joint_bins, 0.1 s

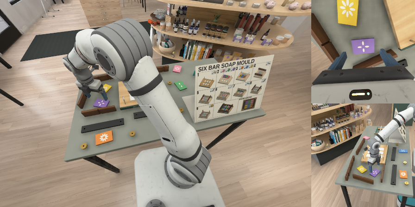R joints -43 31 91 0 58 64, 479 389 889, 0 0 -100, -37 -93 0, 96. Torso joints 380. Base. Camera -4 137 1403, 59 -11 -80, -18 -98 0

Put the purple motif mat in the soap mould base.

128 131 129 128 125 128 223 128 128 128 128
